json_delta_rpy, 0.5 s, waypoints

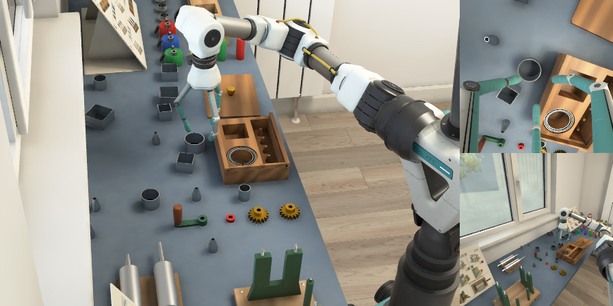R 370 -544 82, 1 3 -100, -81 59 1, 66, tips 0 -40 200, 34 20 199, -34 20 199. Base. Camera 1200 736 1287, -44 -62 -64, -83 56 3

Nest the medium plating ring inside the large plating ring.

{"arm": {"position": {"x": 13.2, "y": -27.1, "z": -15.5}, "rotation": {"roll": -1.7, "pitch": 0.4, "yaw": 6.7}, "thumb": {"thumb_x": 0.0, "thumb_y": 0.4, "thumb_z": 0.0}, "index": {"index_x": -0.1, "index_y": 0.2, "index_z": 0.0}, "middle": {"middle_x": 0.1, "middle_y": 0.0, "middle_z": 0.0}}, "base": {"forward": 0.1, "left": -0.2, "turn_left": 0.0}}
